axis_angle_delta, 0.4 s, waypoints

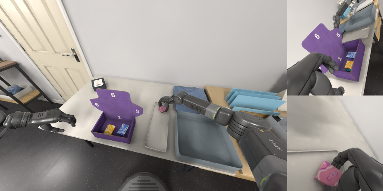R 598 -158 799, 1 1 -100, 84 55 1, 47, tips 15 11 124, 24 72 125, 6 72 125, -10 40 61, -21 40 55. L 330 381 968, 13 -23 -97, -49 83 -26, 42, tips 15 -18 124, 24 -75 126, 6 -75 126, -10 -40 66, -22 -39 60. Base. Head 0 41. Camera 88 2 1408, 73 0 -68, 0 -100 0

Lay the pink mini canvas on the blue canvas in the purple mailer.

right position: -0.5 0.4 3.5; rotation: -0.15 -0.59 0.79 0.7; gripper: 3.1; thumb: 0.1 1.5 -0.1; index: -0.1 -0.5 -0.1; middle: 0.0 -0.5 -0.2; ring: 0.0 0.1 -0.4; little: 0.0 0.1 -0.3
left position: 0.1 0.0 0.0; thumb: 0.0 0.0 0.0; ring: 0.0 0.0 0.0; little: 0.1 0.0 -0.1
base: 0.0 0.0 0.0
